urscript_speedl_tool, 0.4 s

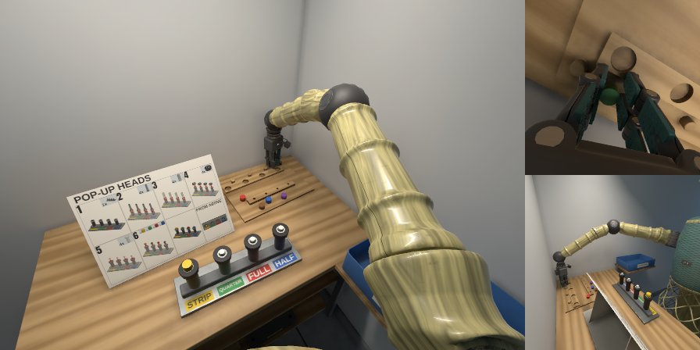R 52 672 935, 0 100 0, -71 0 -70, 23. Base. Camera 712, 0 63 78, 100 0 0

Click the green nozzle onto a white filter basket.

speedl(in_tool([0.018, 0.032, -0.133, 0.00, 0.00, -0.03]), a=5)
rq_move(229)
set_base([0.000, 0.000, 0.000])
